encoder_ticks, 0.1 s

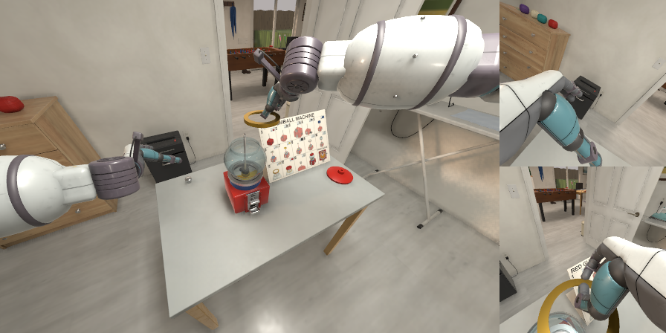R joints 136 42 -101 112 56 -70 116, 807 -62 1120, 27 40 -88, 87 -48 4, 0, tips 25 42 133, 27 70 136, 9 55 78. L joints 116 73 -103 132 14 -74 162, 721 328 999, 74 -35 -57, -42 -91 0, 119, tips 22 14 152, 30 -130 153, 5 -131 154. Torso joints 417. Base. Head 0 41. Camera 227 0 1377, 75 0 -66, 0 -100 0
3595,2527,900,3319,2685,1256,3373,0,25,42,133,27,70,136,9,55,78,3370,2881,872,3545,2208,1212,3886,119,22,14,152,30,-130,153,5,-131,154,417,0,0,2048,2049,2519

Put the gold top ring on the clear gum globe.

3601,2483,906,3316,2691,1230,3404,0,27,55,127,30,56,127,9,55,79,3370,2881,872,3545,2207,1213,3886,119,22,14,152,30,-130,153,5,-131,155,418,0,0,2048,2050,2519
